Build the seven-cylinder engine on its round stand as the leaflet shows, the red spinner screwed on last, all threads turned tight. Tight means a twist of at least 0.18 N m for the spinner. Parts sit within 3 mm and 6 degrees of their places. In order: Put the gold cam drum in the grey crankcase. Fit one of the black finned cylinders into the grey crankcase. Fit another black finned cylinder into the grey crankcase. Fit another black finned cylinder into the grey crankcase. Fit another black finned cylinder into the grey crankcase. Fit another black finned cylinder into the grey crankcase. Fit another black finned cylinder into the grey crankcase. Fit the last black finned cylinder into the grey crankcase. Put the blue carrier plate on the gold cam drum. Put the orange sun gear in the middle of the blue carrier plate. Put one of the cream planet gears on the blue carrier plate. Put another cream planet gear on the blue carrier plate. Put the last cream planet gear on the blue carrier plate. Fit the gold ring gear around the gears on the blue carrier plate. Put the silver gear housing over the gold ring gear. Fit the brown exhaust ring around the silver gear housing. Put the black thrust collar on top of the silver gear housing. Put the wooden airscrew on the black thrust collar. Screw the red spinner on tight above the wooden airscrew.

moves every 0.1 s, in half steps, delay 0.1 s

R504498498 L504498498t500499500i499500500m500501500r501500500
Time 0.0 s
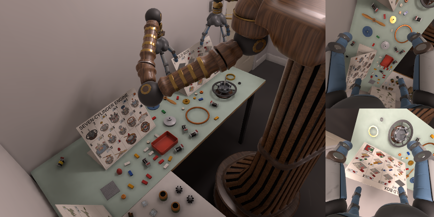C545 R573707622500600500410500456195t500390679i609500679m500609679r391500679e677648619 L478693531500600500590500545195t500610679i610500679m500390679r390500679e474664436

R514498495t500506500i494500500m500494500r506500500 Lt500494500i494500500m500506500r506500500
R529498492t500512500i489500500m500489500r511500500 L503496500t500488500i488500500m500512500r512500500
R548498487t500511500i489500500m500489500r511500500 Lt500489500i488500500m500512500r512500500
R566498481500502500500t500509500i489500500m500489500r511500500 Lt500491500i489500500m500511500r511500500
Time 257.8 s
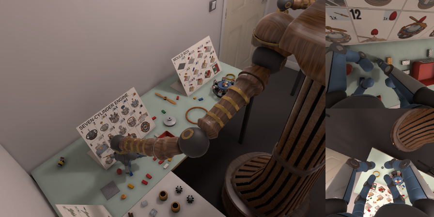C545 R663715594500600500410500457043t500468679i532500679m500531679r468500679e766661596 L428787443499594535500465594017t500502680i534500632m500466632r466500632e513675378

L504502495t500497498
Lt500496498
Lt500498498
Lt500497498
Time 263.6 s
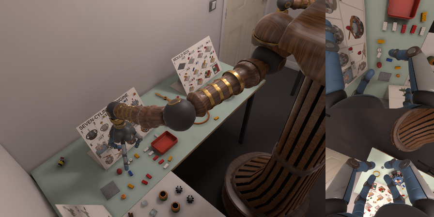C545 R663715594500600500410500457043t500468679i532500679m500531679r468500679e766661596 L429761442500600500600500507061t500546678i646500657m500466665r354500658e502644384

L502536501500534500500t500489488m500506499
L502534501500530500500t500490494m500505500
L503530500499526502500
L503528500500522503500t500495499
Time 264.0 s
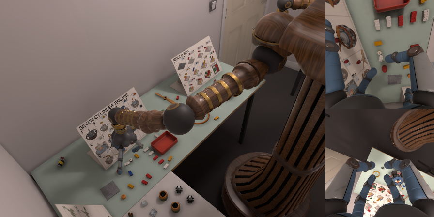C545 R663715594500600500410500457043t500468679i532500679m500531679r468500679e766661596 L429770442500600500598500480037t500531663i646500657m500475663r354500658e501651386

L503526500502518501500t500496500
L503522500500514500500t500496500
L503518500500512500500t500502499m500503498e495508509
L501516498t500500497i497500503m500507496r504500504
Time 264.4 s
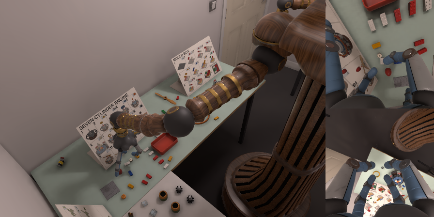C545 R663715594500600500410500457043t500468679i532500679m500531679r468500679e766661596 L429777443500600500594500466029t500525663i646500657m500477663r354500658e501656387

L503514500499502502500t500498500i500501500m499500500r499500500
L503510500m500498501
L503504500i501500499
L503502500
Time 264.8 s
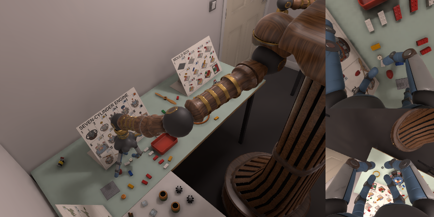C545 R663715594500600500410500457043t500468679i532500679m500531679r468500679e766661596 L429781442500600500593500462025t500524662i645500658m500479662r355500658e501657388

hold
hold
hold
L500508500
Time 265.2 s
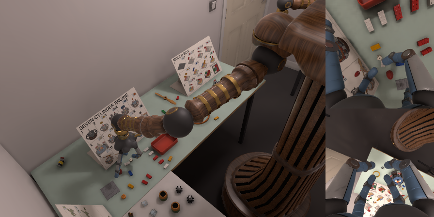C545 R663715594500600500410500457043t500468679i532500679m500531679r468500679e766661596 L429781442500600500593500463026t500523663i646500658m500478662r355500658e501658388

L498520499500498500500
L500530500
L501532498500498500500
L501530498
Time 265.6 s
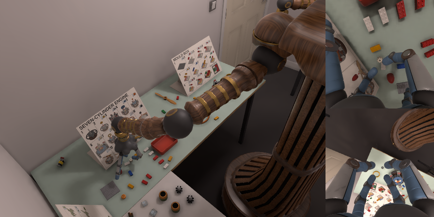C545 R663715594500600500410500457043t500468679i532500679m500531679r468500679e766661596 L428786443500600500593500463026t500523663i646500658m500478662r355500658e500661390

L503524500e495514513
L503514500
L504508498
L503504500
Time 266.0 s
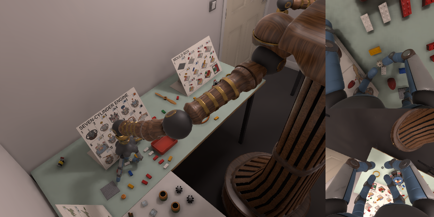C545 R663715594500600500410500457043t500468679i532500679m500531679r468500679e766661596 L428792442500600500593500464026t500523663i646500658m500478662r355500658e500665392

L501502498
hold
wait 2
Lt500495500m500504500
hold
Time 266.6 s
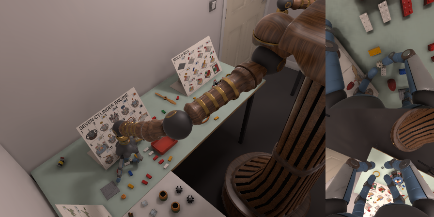C545 R663715594500600500410500457043t500468679i532500679m500531679r468500679e766661596 L428792442500600500593500464026t500523663i646500658m500478662r355500658e500665392

Lt500495500m500505500
Lt500495500m500505500
Lt500495500m500505500
Lt500495500m500505500
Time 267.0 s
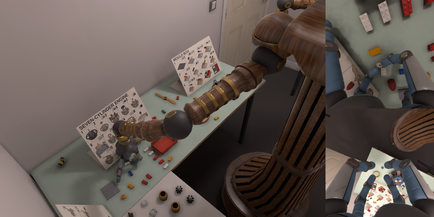C545 R663715594500600500410500457043t500468679i532500679m500531679r468500679e766661596 L428792442500600500593500464015t500517663i646500658m500482663r355500658e500665392

Lt500499500m500501500
Lt500498498i498500501m500503497r501500500
Lt500497496i495500504m500505495r503500503
Lt500497497i492500506m500505496r505500504
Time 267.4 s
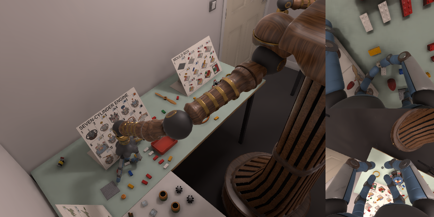C545 R663715594500600500410500457043t500468679i532500679m500531679r468500679e766661597 L428792442500600500593500464011t500515663i645500658m500484663r355500659e500665392

Lt500496498i492500506m500506497r504500503
Lt500496498i492500506r505500504
L503498500t500495497i492500506m500507496r508500506
Li492500505m500508495r508500506
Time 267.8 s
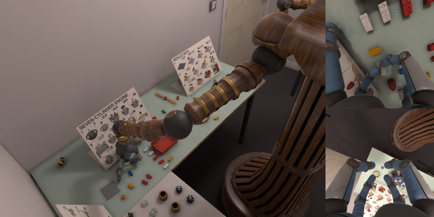C545 R663715594500600500410500457043t500468679i532500679m500531679r468500679e766661597 L428792442500600500593500464010t500514663i636500665m500485663r362500664e500665392

Li492500505r508500505
L503494500i492500505r506500504
L503488500i492500505r506500504
L503480500i491500505r507500504
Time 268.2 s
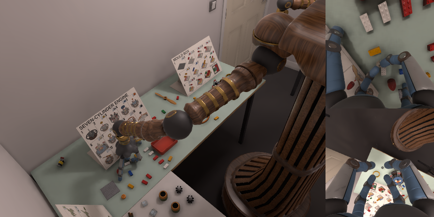C545 R663715594500600500410500457043t500468679i532500679m500531679r468500679e766661597 L428792442500600500593500464010t500514663i627500671m500485663r371500671e500665392

L503474500i492500504r504500502
L503466500500502500500
L506456502500506500500i496500502r503500501
L517446514500516500500e499460489
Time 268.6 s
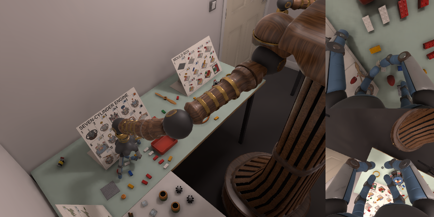C545 R663715594500600500410500457043t500468679i532500679m500531679r468500679e766661596 L428787443500600500593500463010t500514663i618500676m500485663r377500674e500662390

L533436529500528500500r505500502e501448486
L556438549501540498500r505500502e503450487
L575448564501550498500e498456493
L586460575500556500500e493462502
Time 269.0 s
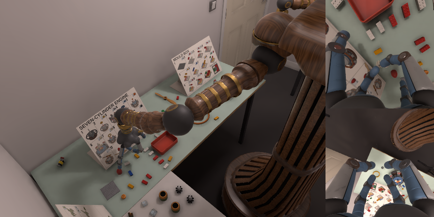C545 R663715594500600500410500457043t500468679i532500679m500531679r468500679e766661596 L435775449500600500584500445010t500514663i616500677m500485663r381500676e501652386

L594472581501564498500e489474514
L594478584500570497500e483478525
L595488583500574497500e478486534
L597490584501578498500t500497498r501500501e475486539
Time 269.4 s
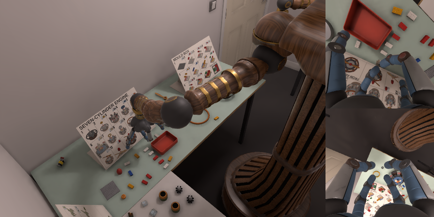C545 R663715594500600500410500457043t500468679i532500679m500531679r468500679e766661596 L455768466499600500549500413003t500511661i616500677m500489660r383500676e499644388

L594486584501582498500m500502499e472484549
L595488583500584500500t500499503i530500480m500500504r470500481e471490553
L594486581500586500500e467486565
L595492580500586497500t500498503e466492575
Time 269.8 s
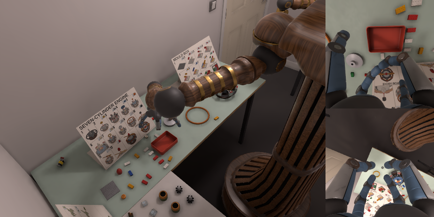C545 R663715594500600500410500457043t500468679i532500679m500531679r468500679e766661597 L478765487499600500480500402000t500509661i629500670m500491660r369500670e492640401

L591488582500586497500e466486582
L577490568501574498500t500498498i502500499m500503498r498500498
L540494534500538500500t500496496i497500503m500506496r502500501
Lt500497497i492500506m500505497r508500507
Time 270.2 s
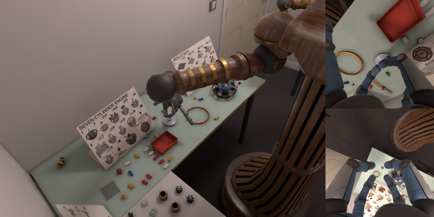C545 R663715594500600500410500457043t500468679i532500679m500531679r468500679e766661596 L494764502500600500431500428000t500508663i645500658m500491663r356500660e487638414

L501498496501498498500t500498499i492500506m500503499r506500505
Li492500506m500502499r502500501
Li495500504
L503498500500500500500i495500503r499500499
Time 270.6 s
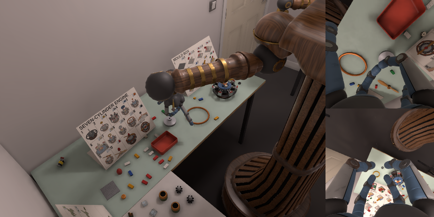C545 R663715594500600500410500457043t500468679i532500679m500531679r468500679e766661596 L495764503500600500428500430000t500508663i636500665m500492662r365500667e486638415

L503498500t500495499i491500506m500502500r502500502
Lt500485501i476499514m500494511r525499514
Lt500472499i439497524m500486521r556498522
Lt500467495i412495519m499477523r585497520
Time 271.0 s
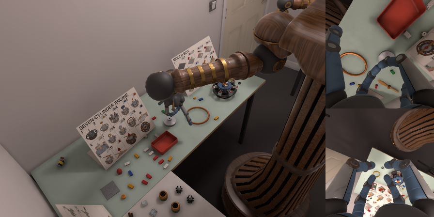C545 R663715594500600500410500457043t500468679i532500679m500531679r468500679e766661596 L495764503500600500428500430000t500505665i627500671m500490666r371500671e486638415

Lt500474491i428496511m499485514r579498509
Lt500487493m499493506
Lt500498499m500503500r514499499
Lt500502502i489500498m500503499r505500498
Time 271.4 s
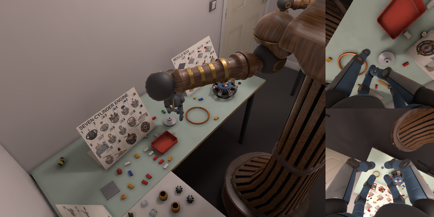C545 R663715594500600500410500457043t500468679i532500679m500531679r468500679e766661596 L495764503500600500428500430000t500474661i545495691m499467689r459497691e486638415

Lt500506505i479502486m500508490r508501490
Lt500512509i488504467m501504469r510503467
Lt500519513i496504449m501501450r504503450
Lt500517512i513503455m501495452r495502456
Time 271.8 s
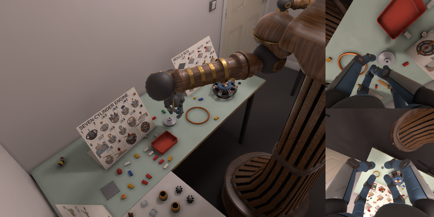C545 R663715594500600500410500457043t500468679i532500679m500531679r468500679e766661596 L495764503500600500428500430000t500477664i521497678m499471681r473498679e486638415

Lt500515510m501501464r490501473
Lt500510505i509501491m500494492r493500492
Lt500507504i504500497m500497497r496500496
hold
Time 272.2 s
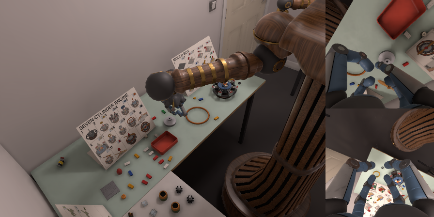C545 R663715594500600500410500457043t500468679i532500679m500531679r468500679e766661596 L495764503500600500428500430010t500497676i533500633m500467635r467500635e486637415

L491498495500504500500i501500499m500499497
L476498489500510503500r499500499
L462498480500520503500
L449496475499528504500
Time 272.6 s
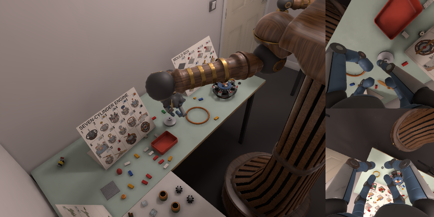C545 R663715594500600500410500457043t500468679i532500679m500531679r468500679e766661596 L493764502499600500426499433015t500500679i534500632m500466632r466500633e487637414

L437496471502540507500
L431496468504550508500e508474483
L426496465503558510500e508470483
L423494462504562511500e510474480
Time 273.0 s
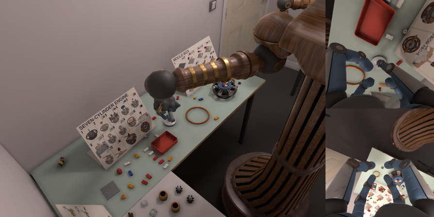C545 R663715594500600500410500457043t500468679i532500679m500531679r468500679e766661596 L479763496496600502409497458015t500500679i534500632m500466632r465500632e488632410

L423496462505564509500
L424498464505562509500
L429504464507554508500
L436512468506544505500
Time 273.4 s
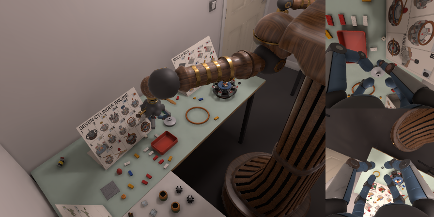C545 R663715594500600500410500457043t500468679i532500679m500531679r468500679e766661596 L462763488491599508401491504015t500500679i534500632m500466632r465500632e491627404

L449520475505536504500e502520491
L467528484503526505500e498524499
L482530491502514504500
L495522496
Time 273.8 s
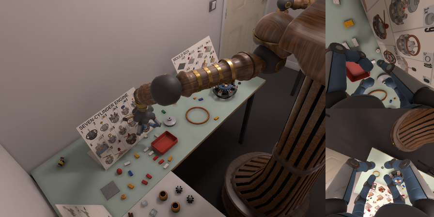C545 R663715594500600500410500457043t500468679i532500679m500531679r468500679e766661596 L450768483492599514406488531015t500500679i534500632m500466632r465500632e492632401

L501512498
L506506499
hold
L503498500
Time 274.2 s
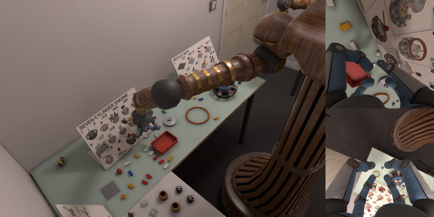C545 R663715594500600500410500457043t500468679i532500679m500531679r468500679e766661596 L449772483492599515406487533015t500500679i534500632m500466632r465500632e492635401

hold
hold
L502510501
L502522504
L501532506
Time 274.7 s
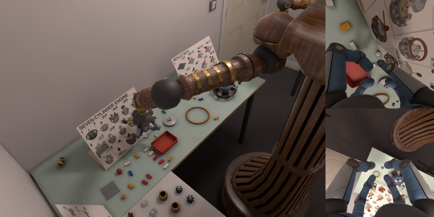C545 R663715594500600500410500457043t500468679i532500679m500531679r468500679e766661596 L449773483491599515406487533015t500500679i534500632m500466632r465500632e492636401

L499536507
L501538506502502501500
L500536503e500540503
L503532500e504546498
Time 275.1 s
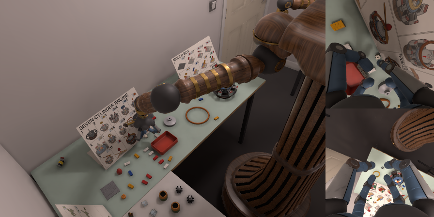C545 R663715594500600500410500457043t500468679i532500679m500531679r468500679e766661596 L448781485492598515407487533015t500500679i534500632m500466632r465500632e491643403

L501524498e505540497
L503514500e504528498
L503510500e500516503
L503504500
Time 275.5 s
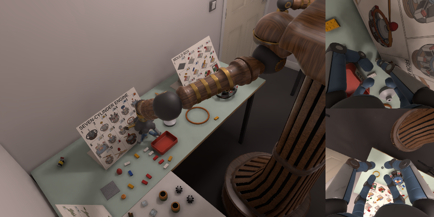C545 R663715594500600500410500457043t500468679i532500679m500531679r468500679e766661596 L448787485492598516407487534015t500500679i534500632m500466632r465500632e492651402

L504506498
hold
Lt500502501
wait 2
L510504503t500503501
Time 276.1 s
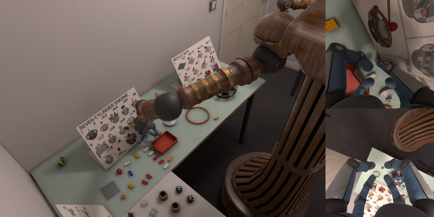C545 R663715594500600500410500457043t500468679i532500679m500531679r468500679e766661596 L448787485491598516407486534014t500499678i534500632m500466632r465500632e492651402

L518504509
L526504515
L532504518
L538504522t500501501
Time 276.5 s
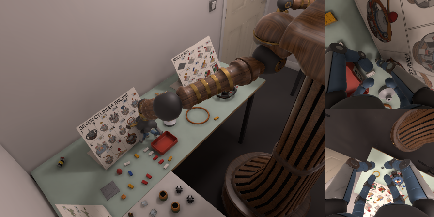C545 R663715594500600500410500457043t500468679i532500679m500531679r468500679e766661596 L452787487491598515407486533015t500500678i534500632m500466632r465500632e492651403

L540504524
L541504525
L541504525t500503502
L540504526e492504519
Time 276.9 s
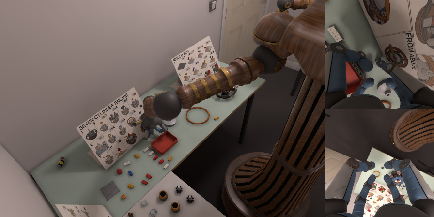C545 R663715594500600500410500457043t500468679i532500679m500531679r468500679e766661596 L459787492491598515407486534014t500499678i534500632m500466632r465500632e491652404

L541504525
L540506524
L540506524
L537506524
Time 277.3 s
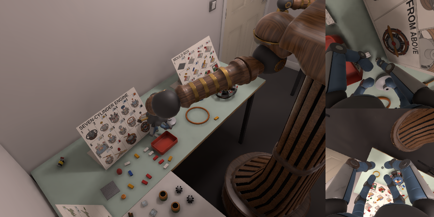C545 R663715594500600500410500457043t500468679i532500679m500531679r468500679e766661596 L467787498490598515407486534015t500500679i534500632m500466632r465500632e490652407

L535506520
L530506516
L526506513
L520506510
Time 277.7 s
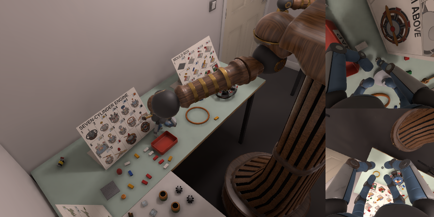C545 R663715594500600500410500457043t500468679i532500679m500531679r468500679e766661596 L473787502491598515407486533015t500500679i534500632m500466632r465500632e490654408

L513506505
L510506503
hold
hold
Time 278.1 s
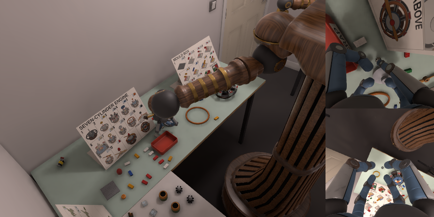C545 R663715594500600500410500457043t500468679i532500679m500531679r468500679e766661596 L475787503491598515407486533015t500500679i534500632m500466632r465500632e490655409

hold
Lt500502501
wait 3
Lt500503501
hold
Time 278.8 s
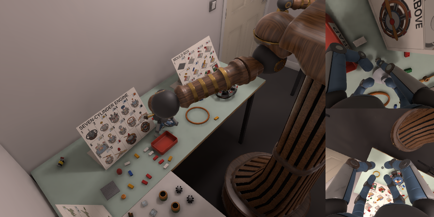C545 R663715594500600500410500457043t500468679i532500679m500531679r468500679e766661596 L475787503491598516407486534014t500499678i534500632m500466632r465500632e490655409

L504502498
L504490498
L503476500
L503458500498500499500t500499500
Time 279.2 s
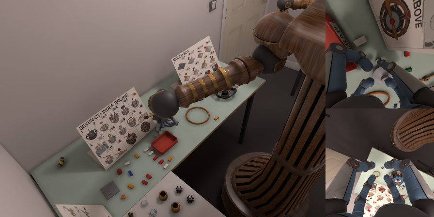C545 R663715594500600500410500457043t500468679i532500679m500531679r468500679e766661596 L475785503491598515407486534017t500502679i534500632m500466632r465500632e489654409

L506452502497500498500
L514466514492500497500
L523484523486500492500
L527494531483500489500
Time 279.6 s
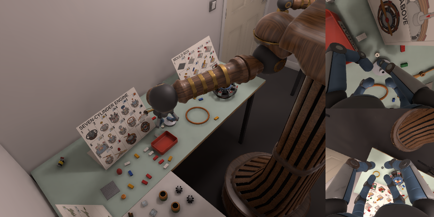C545 R663715594500600500410500457043t500468679i532500679m500531679r468500679e766661596 L477778505493599511407490534016t500501679i534500632m500466632r465500632e488648411

L525498530483500489500
L519502518488500493500
L512504507494500495500
L506502502497500498500
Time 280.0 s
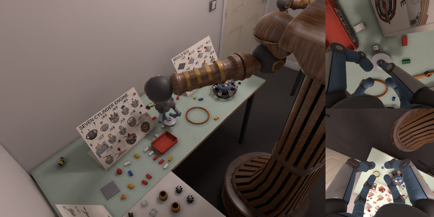C545 R663716595500600500410500457043t500468679i532500679m500531679r468500679e766661596 L482778510500600501406500534015t500501679i534500632m500466632r465500632e485648423

L504500501
L503500500
hold
hold
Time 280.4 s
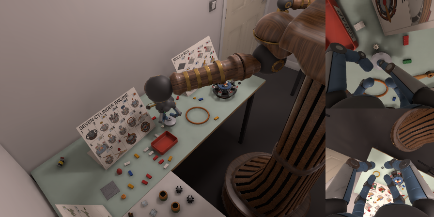C545 R663715594500600500410500457043t500468679i532500679m500531679r468500679e766661596 L482779510501600500406501534015t500501679i534500632m500466632r465500632e484648425

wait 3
L501500498
L500500497
hold
hold
